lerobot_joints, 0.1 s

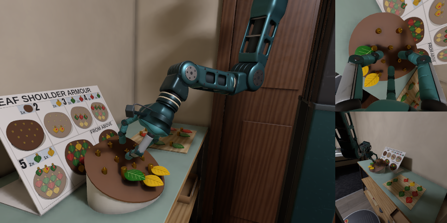R joints -56 8 90 11 -62 98, 387 354 135, 63 4 -78, 45 -84 31, 41, tips 0 -29 153, 24 14 152, -25 15 152. Torso joints 816. Base. Camera 99 794 356, 38 -90 -22, -92 -40 5
{"j1.pos": -55.6, "j2.pos": 7.6, "j3.pos": 90.3, "j4.pos": 10.8, "j5.pos": -62.3, "j6.pos": 97.6, "grip.pos": 28, "thumb_x.pos": 0.0, "thumb_y.pos": -29.4, "thumb_z.pos": 152.6, "index_x.pos": 24.1, "index_y.pos": 13.9, "index_z.pos": 152.4, "middle_x.pos": -25.2, "middle_y.pos": 14.6, "middle_z.pos": 152.4, "t1.pos": 815.6, "forward.pos": 0.0, "left.pos": 0.0, "turn_left.pos": 0.0}

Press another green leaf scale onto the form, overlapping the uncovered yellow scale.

{"j1.pos": -49.0, "j2.pos": 1.3, "j3.pos": 99.1, "j4.pos": 15.3, "j5.pos": -66.5, "j6.pos": 90.8, "grip.pos": 29, "thumb_x.pos": 0.0, "thumb_y.pos": -29.1, "thumb_z.pos": 153.0, "index_x.pos": 24.8, "index_y.pos": 14.5, "index_z.pos": 152.5, "middle_x.pos": -25.9, "middle_y.pos": 14.8, "middle_z.pos": 152.5, "t1.pos": 815.6, "forward.pos": 0.0, "left.pos": 0.0, "turn_left.pos": 0.0}
